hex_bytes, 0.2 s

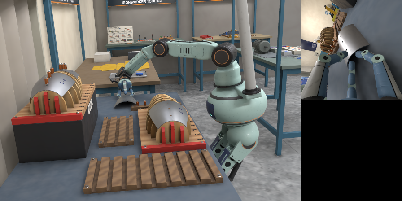R -176 490 1820, 8 35 -93, -2 94 35, 24, tips 0 -20 147, 17 10 146, -17 10 146. Base. Camera 517, -1 28 96, 100 5 0

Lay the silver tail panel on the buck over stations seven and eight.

7FD7D9878800800800D53800800800800800800800800800800800800
